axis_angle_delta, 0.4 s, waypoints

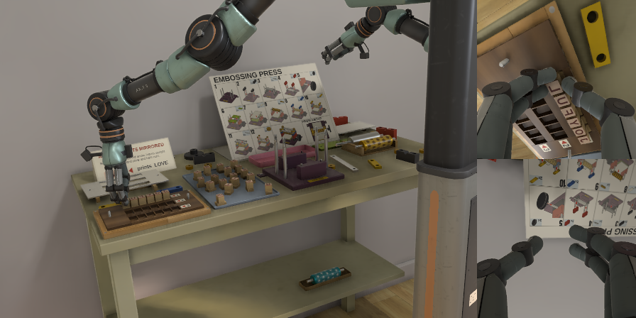R 455 -242 298, 82 -1 -58, 2 100 1, 29, tips 0 -24 146, 12 22 147, -12 22 147. L 465 564 45, -7 1 -100, 72 -69 -6, 10, tips 0 14 145, 12 -8 144, -12 -17 147. Base. Camera -606 1045 479, 74 -60 -30, -64 -76 -7

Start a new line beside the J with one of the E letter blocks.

right position: 0.0 0.0 0.0; rotation: 0.99 -0.11 -0.02 0.1; gripper: 2.9; thumb: 0.0 0.0 0.0; index: 0.0 0.0 0.0; middle: 0.0 0.0 0.0
left position: 3.5 -10.8 11.4; rotation: -0.26 -0.73 -0.62 2.2; gripper: 1.7; thumb: 0.0 0.3 0.0; index: 0.0 -0.8 0.3; middle: 0.0 0.0 0.0
